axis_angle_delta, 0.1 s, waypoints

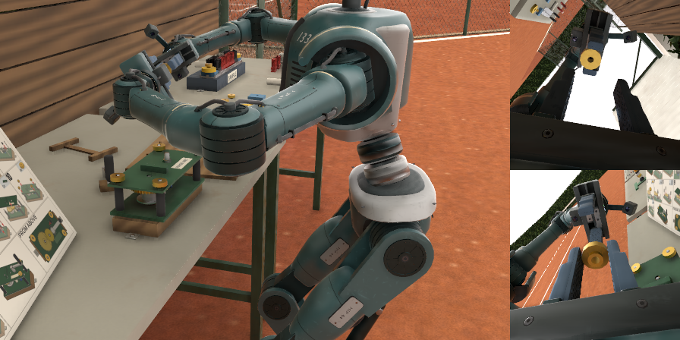R 420 -20 298, -1 100 0, 87 1 -50, 28. L 418 54 305, 0 -100 1, 49 0 87, 45. Base. Camera 143 1269 559, 6 -93 -35, -100 -7 2

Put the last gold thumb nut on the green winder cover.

right position: -0.1 0.6 0.0; rotation: -0.05 -0.68 -0.73 0.1; gripper: 1.9
left position: 0.0 0.0 0.0; rotation: 0.23 -0.37 -0.90 0.5
base: 0.0 0.0 0.0
